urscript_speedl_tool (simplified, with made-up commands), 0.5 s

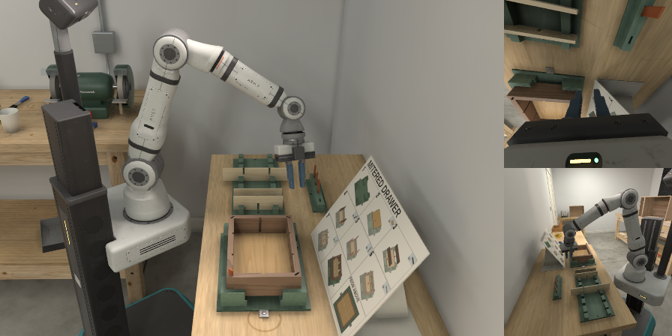R 139 736 1236, 10 93 -35, 97 0 26, 22. Camera 1717, 0 48 88, 100 -1 0

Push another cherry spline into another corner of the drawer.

speedl(in_tool([0.162, 0.157, -0.035, 0.13, -0.02, 0.28]), a=5)
rq_move(204)
